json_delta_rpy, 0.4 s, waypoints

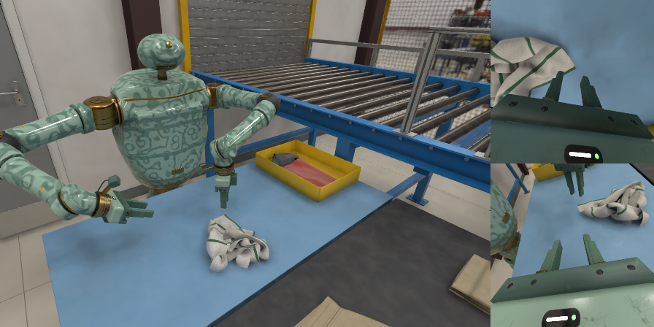R 447 -241 131, -1 86 -50, 100 1 -1, 41. L 480 27 67, 2 -1 -100, -74 67 -2, 34. Base. Camera 1167 -438 655, -69 56 -46, 62 79 3

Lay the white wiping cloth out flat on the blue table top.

{"right": {"position": {"x": 0.0, "y": -0.1, "z": 0.0}}, "left": {"position": {"x": -0.5, "y": -3.6, "z": -54.0}}}
